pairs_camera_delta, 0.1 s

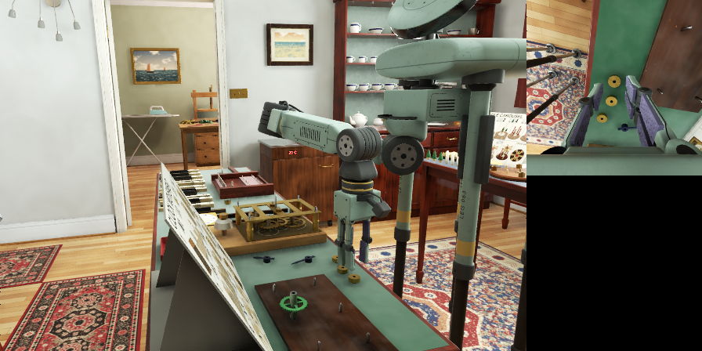R 199 176 830, 2 98 22, -89 12 -44, 37. Base. Camera 415, -2 -98 -22

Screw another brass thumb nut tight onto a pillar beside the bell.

position x=+0 y=+11 z=+2 | base forward=+0 left=+0 turn_left=+0.0
